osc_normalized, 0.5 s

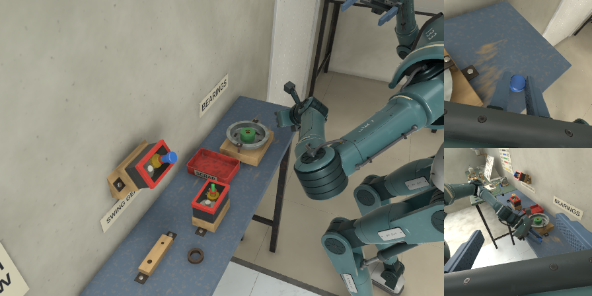R 329 -49 1146, 14 96 -25, 99 -13 8, 110. L 429 159 847, 63 -44 -64, -57 -82 1, 22. Camera -31 1033 1530, 49 -60 -64, -78 -63 0

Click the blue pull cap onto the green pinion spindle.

[0.000, 0.000, 0.000, 0.000, 0.000, 0.000, -1.00, -0.055, 0.456, 0.388, 0.000, 0.001, 0.408, 1.00]
